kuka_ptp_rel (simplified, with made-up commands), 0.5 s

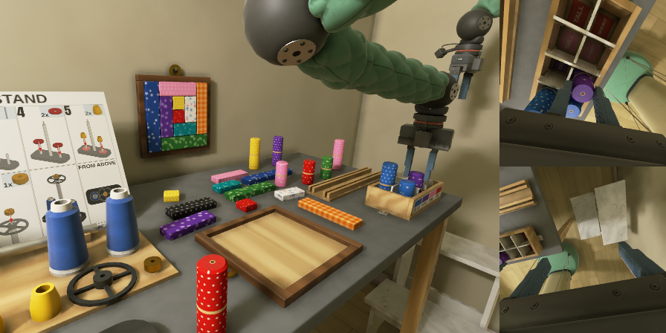R joints -40 126 2 127 89 -40 51, 546 -456 288, 0 0 -100, 0 -100 0, 110. L joints 60 19 -101 111 55 -82 18, 497 -114 96, 0 0 -100, -98 -19 0, 35. Torso joints 912. Base. Camera 232 692 317, 72 -63 -29, -65 -76 5

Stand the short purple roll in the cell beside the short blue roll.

L: PTP_REL {A1 -0.61, A2 -0.09, A3 -0.46, A4 -1.03, A5 -0.53, A6 0.77, A7 -0.94}
L: GRIP(55.3)
